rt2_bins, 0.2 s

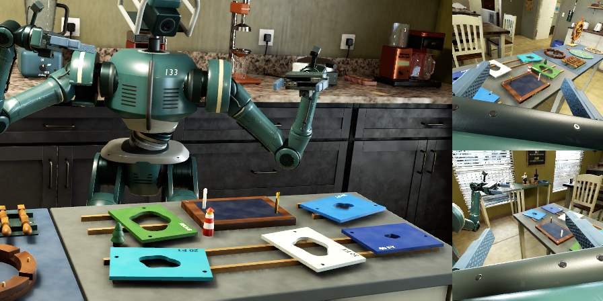R 389 -170 351, 20 98 -7, 97 -18 19, 110. L 355 414 282, 91 -41 -7, -42 -90 -10, 110. Base. Camera 2131 94 537, -97 8 -25, 6 99 8

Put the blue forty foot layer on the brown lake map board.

0 128 128 128 128 128 128 0 128 128 128 128 128 128 0 168 125 138
